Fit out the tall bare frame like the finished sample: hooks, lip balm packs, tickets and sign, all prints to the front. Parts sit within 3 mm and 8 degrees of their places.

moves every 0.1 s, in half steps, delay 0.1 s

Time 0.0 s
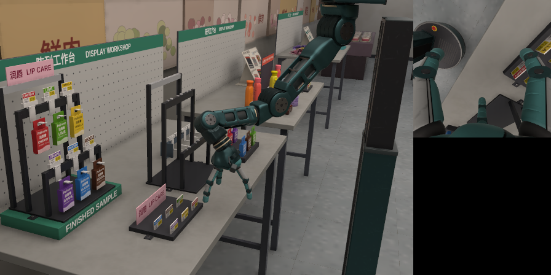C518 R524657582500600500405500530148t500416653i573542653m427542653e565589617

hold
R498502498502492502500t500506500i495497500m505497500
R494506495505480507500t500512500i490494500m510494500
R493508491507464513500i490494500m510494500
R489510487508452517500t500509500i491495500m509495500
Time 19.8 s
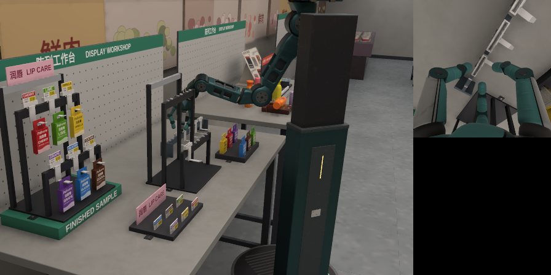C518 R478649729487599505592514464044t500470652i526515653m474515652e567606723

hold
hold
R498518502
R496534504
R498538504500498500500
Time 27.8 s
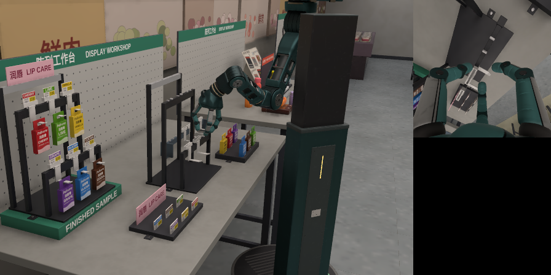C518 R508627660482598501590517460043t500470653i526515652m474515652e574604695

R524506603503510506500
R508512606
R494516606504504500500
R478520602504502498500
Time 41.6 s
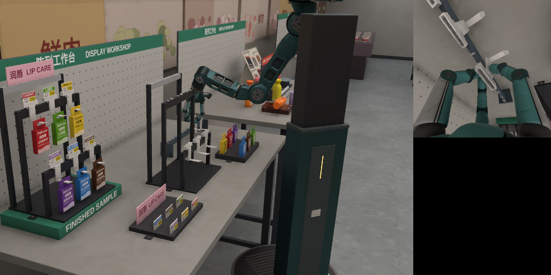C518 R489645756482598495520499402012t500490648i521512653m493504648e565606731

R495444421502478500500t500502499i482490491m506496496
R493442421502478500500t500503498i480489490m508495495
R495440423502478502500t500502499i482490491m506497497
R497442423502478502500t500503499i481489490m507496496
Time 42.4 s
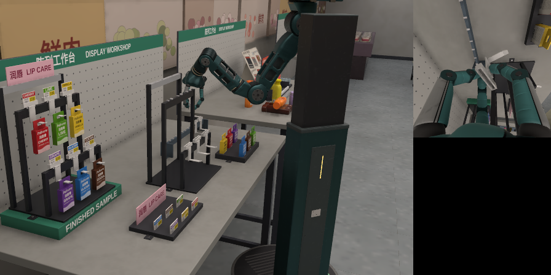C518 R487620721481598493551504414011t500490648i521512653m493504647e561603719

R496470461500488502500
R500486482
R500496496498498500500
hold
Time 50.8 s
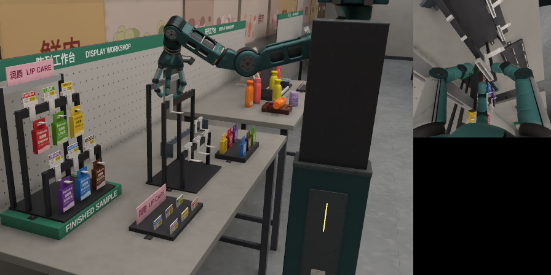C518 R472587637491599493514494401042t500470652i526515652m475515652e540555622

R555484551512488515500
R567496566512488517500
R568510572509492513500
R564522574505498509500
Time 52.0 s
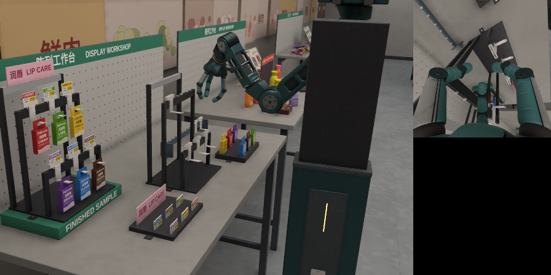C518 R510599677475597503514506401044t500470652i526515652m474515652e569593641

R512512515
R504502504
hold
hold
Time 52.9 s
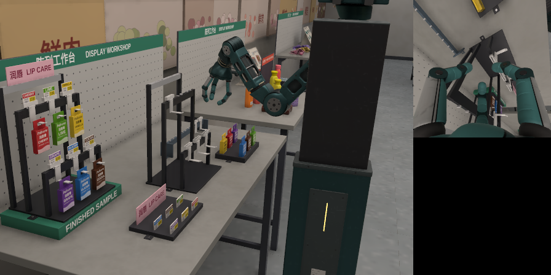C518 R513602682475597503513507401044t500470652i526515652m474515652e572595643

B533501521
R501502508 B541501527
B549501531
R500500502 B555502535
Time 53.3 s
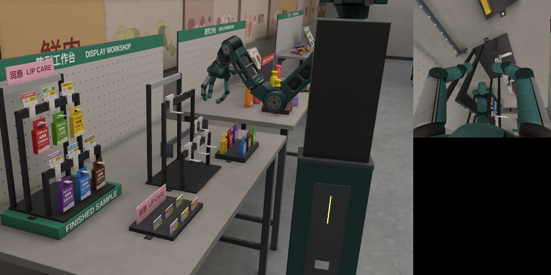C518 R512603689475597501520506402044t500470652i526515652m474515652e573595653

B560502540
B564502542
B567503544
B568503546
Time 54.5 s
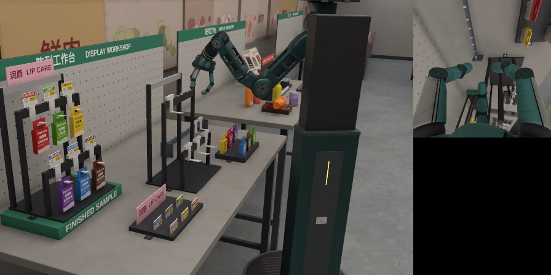C518 R496603725476597492553506416044t500470652i526515652m474515652e566595713

B518501512
R503498494 B509501506
hold
hold
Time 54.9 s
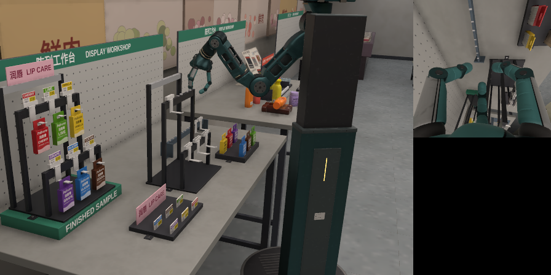C518 R494603728476597491556506417044t500470652i526515652m474515652e564595720

hold
hold
hold
hold
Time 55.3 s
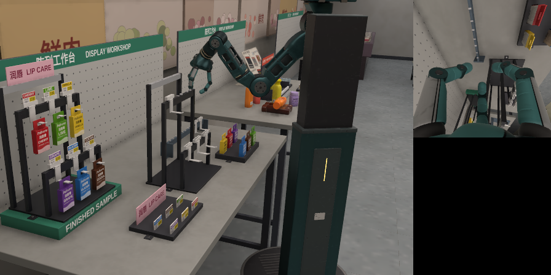C518 R494602727476597491556506417044t500470652i526515652m474515652e564595719

hold
hold
R500516516500504498500 B500500500
R500534538502510498500
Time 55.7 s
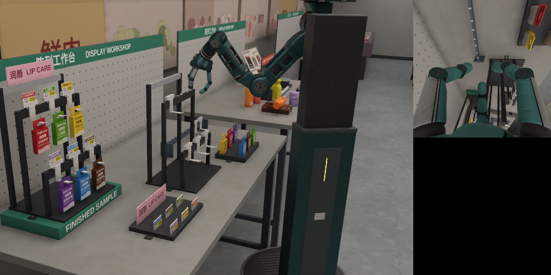C518 R494603727476597492555506417044t500470652i526515652m474515652e564595719

R497552558502514496500
R496562570502518496500
R497568578502520496500
R497570578502520496500
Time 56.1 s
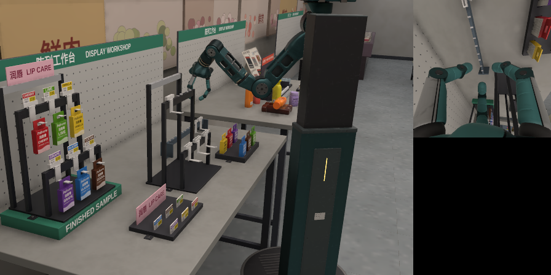C518 R493615741479598496546506411044t500470652i526515652m474515652e567598724

R497570576504520496500
R497568576504520496500
R497570578503520494500
R497570578503520494500
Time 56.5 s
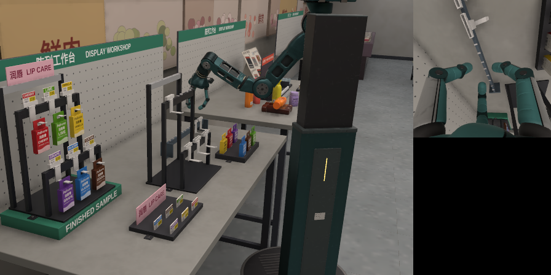C518 R493630758482598500532506405044t500470652i526515652m474515652e570599730

R495566576502520496500
R496562570502518496500
R498550556502514496500
R498534538502510498500
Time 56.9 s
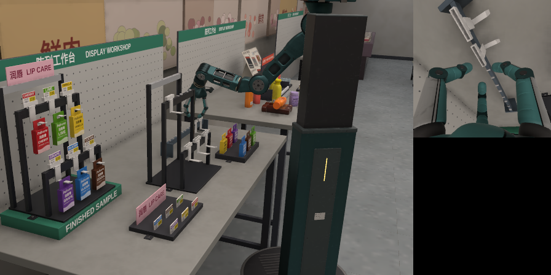C518 R492645774487599504519506402044t500470652i526515652m474515652e567596736

R500516520
hold
hold
hold
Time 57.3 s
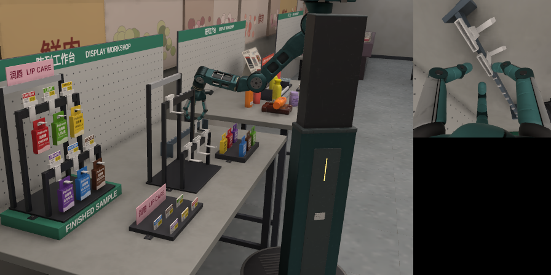C518 R492648778487599505515507401044t500470652i526515652m474515652e565594738

hold
hold
R498518502500502500500
R498534504
R498538504
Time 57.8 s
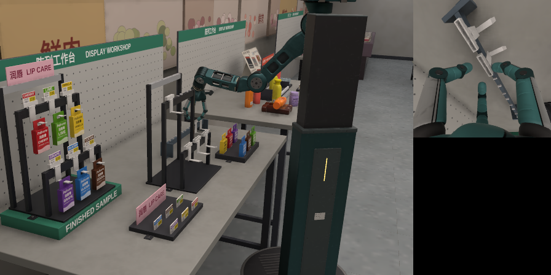C518 R492650778487599505515507401044t500470652i526515652m474515652e565594738

R496536504t500502500i498499500m502499500
R494528503t500508500i493496500m507496500
R492520503t500512500i490494500m510494500
R494512501t500512500i490494500m510494500
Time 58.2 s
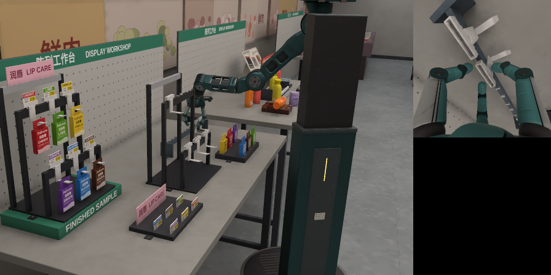C518 R491657779487599505515507401040t500472652i525514652m475514652e563592739

Rt500512500i500500499m510494500
R496500502t500500499i495497497m501499499
Rt500502498i489494495m504497497
Rt500505495i482489492m509495493
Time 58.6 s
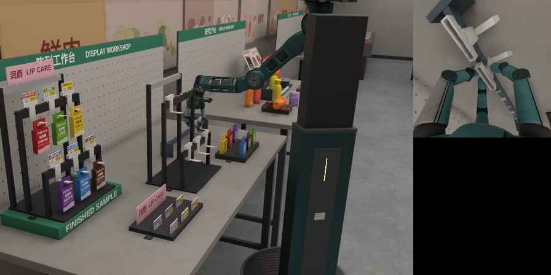C518 R491659779487599505515507401022t500486652i524514653m486508652e562591739

Rt500511494i477487489m514492491
hold
R492494503t500506497i479488490m509495495
R496486502
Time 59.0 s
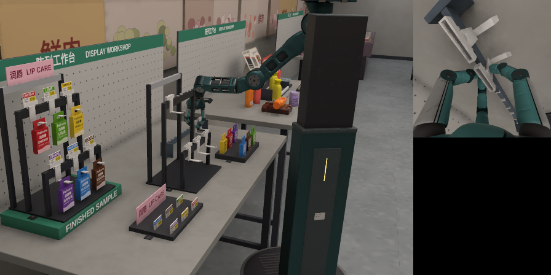C518 R491659779488599505515507401012t500490648i521512652m492505648e562592739

R500476500
R506468497i479488489
R513464493
R518460486
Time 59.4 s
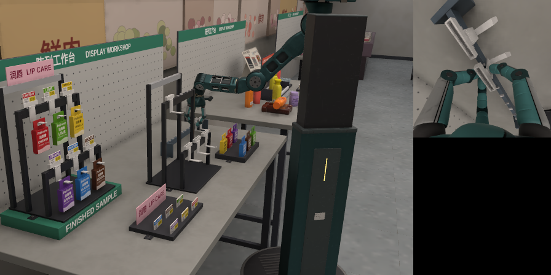C518 R492655779487599505515507401012t500490648i521512652m492505648e565594739

R521456474502496500500t500503499i482490491m505497497
R513444455502492500500t500501500i484491493m504498498
R505434440502488502500t500503499i482490491m505497497
R502430432502486502500t500504498i480488490m507496496
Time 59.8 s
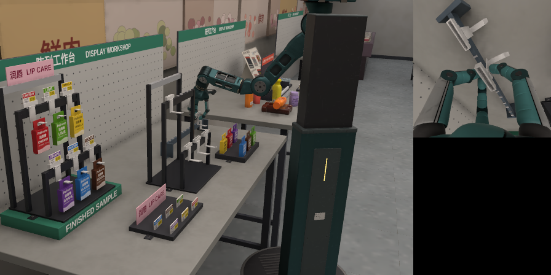C518 R495645773486599506518508402012t500490648i521512653m492505648e569598735

R500428430502484500500t500505497i479488489m508495495
R498428431502484500500
R498428431502486502500
R498430433502486500500
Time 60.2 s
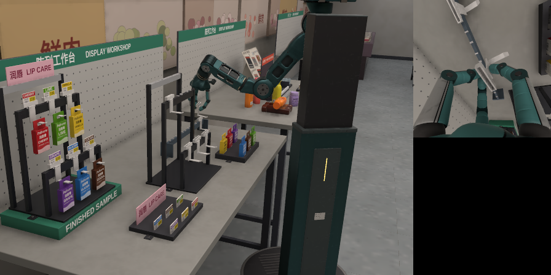C518 R495629758484599506529511405011t500491648i520512653m492505647e570599729

R497434437502486500500t500504498
R498448449500488500500
R500464466500492500500t500500501i485491493m503498499
R500482484500496500500
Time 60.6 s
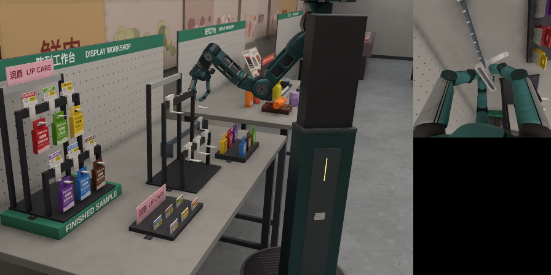C518 R495615744482598506538512408011t500491648i520512653m492505647e567597723

R498494496
Rt500501499
hold
hold
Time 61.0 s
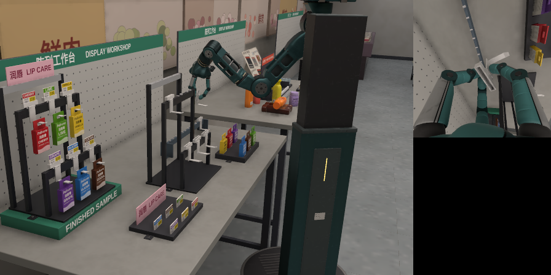C518 R495613742482598506540512409012t500490649i521512653m492505648e566597722

B494500497
B484500493
B473500488
B463500484
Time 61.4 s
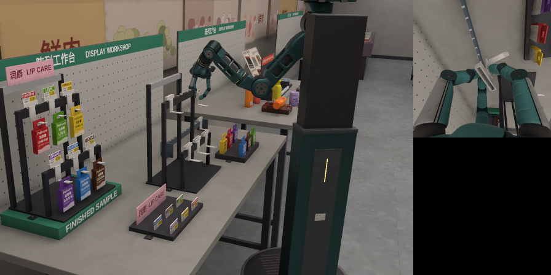C518 R495613742482598505538512408012t500490648i520512653m492505648e566597720

B453501479
B446501475
B441501473
R500500500 B437502471
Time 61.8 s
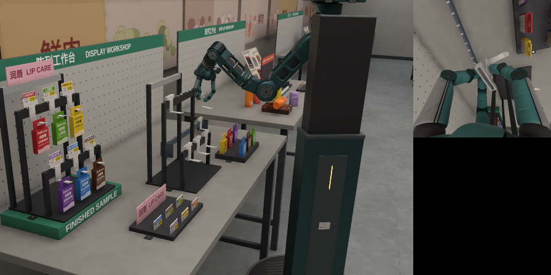C518 R501613729483598507533512406012t500490648i520512653m492505648e571597704

B435502469
B435502471
B436501472
R500500500 B440501473
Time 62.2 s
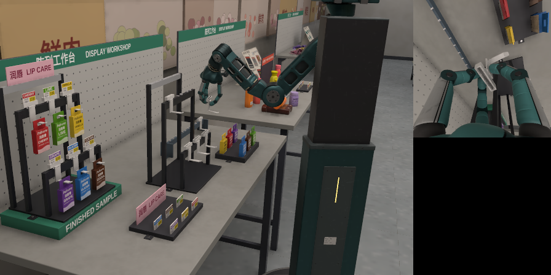C518 R508613712483598508524512404012t500490648i520512653m492505648e575597681

B447501474
Rt500501500 B455501477
B464501483
R499502506 B473500488
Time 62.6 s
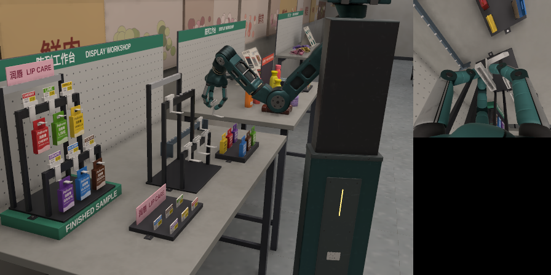C518 R513613696484598510516513402012t500490648i520512653m492505648e577597661

B484500494
hold
hold
hold
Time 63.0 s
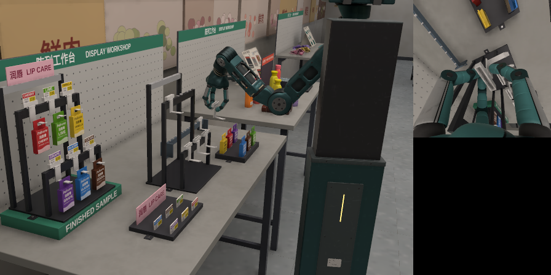C518 R514613691484598511514513402012t500490649i520512653m492505648e577597654

hold
hold
hold
R492486483500498500500
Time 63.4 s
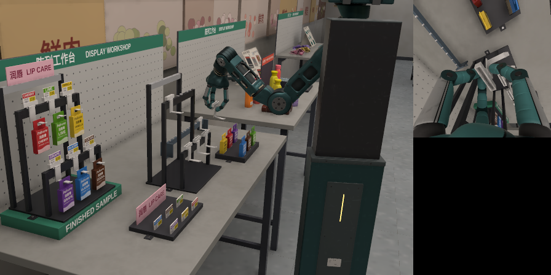C518 R514613692484598510514512402012t500490649i520512653m492505648e577597654

R483472474502496498500
R472458461502494498500
R466448448502494498500
R463440439502492496500
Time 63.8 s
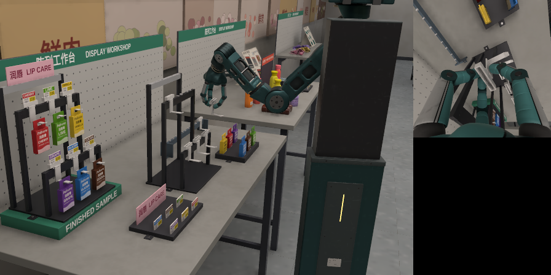C518 R510607687485598511517513402012t500490649i520512653m492505648e573594652

R461440437502492496500
R457442439500492498500
R452444442500494498500
R446452444498496496500
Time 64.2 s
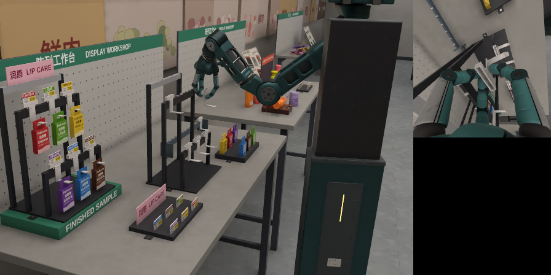C518 R501594673486598511523514404012t500490649i520512653m492505648e562584645

R440464445495498493500
R436480446491506491500
R441494451487514490500t500502499i484491492m504497497
R458502465489514493500t500504498i482490490m506496496
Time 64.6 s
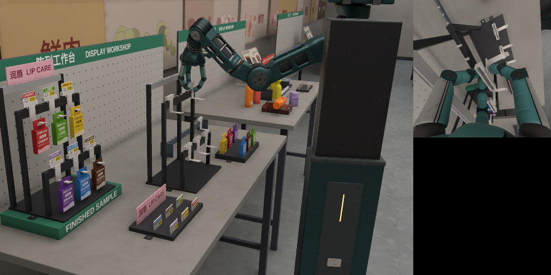C518 R488586661491599508523510403012t500490649i520512653m492505648e551569639

R476506479490510497500t500505497i480488489m508495495
R491504491494506499500t500503499i482490491m506497497
Rt500501500i485491493m503498499
R500500500
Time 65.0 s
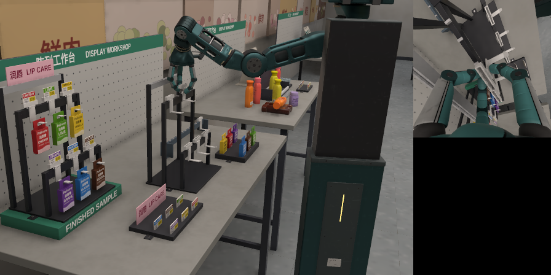C518 R482587655496600502515502401011t500491648i520512653m492505647e547558638

hold
R500500500m504498498
R498500502
R489508507502500500500
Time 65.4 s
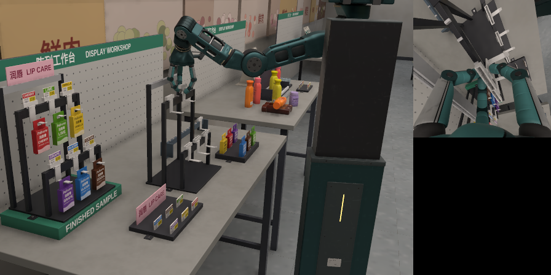C518 R482587655496600502515502401012t500490649i521512653m492505648e547558638

R481514510504500500500
R485520508504500500500
R491524505
R498524502
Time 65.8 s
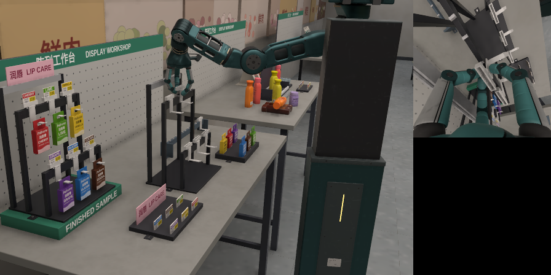C518 R479590657496600504515504401012t500490649i521512653m492505648e546556638

R500520500t500502499i483490492
R500514500t500501499i484491492
hold
hold
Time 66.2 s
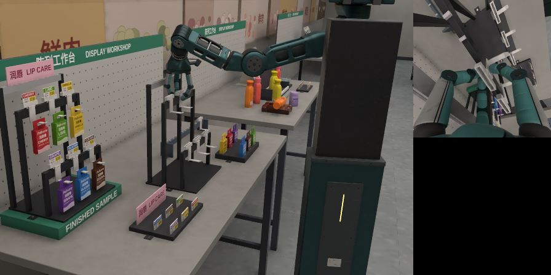C518 R479594657496600504515505401012t500490649i521512653m492505648e547558638

Rt500503499i483490491m505497497
Rt500501500i488493495m502499499
Ri496498499m501500500
Rt500499500i501500500m499500500
Rt500498500i501501500m499501500
Rt500497500i501501499m498501500
Rt500497500i501501499m497502500
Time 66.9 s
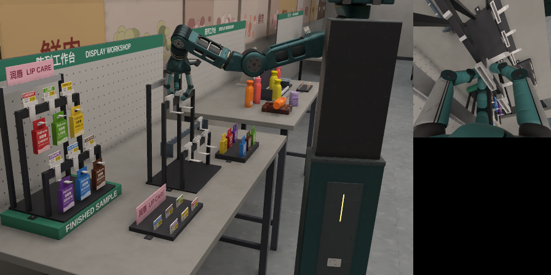C518 R479594657496600504515505401015t500489649i523513654m491505648e547558638

Rt500492501i504502499m492505501
Rt500490502m488507503
Rt500490503i502501500m490506504
Rt500493502i499499500m493504503
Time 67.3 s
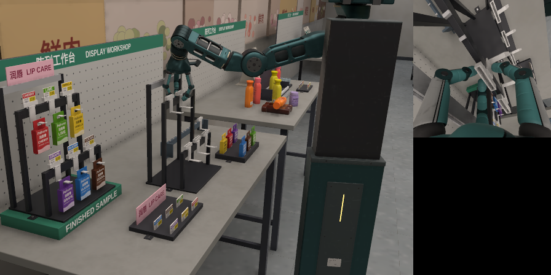C518 R479594657496600504515505401030t500480650i526515652m482510650e547558638

Rt500496502i497498500
Rt500497501m498501501
hold
hold
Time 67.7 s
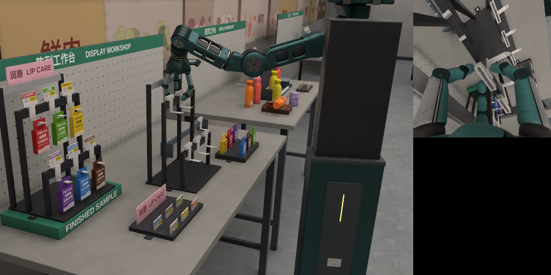C518 R479594657496600504515505401036t500474652i523514652m478513652e547558638

hold
hold
R502484500
R504468500t500497500i502501500m497502500
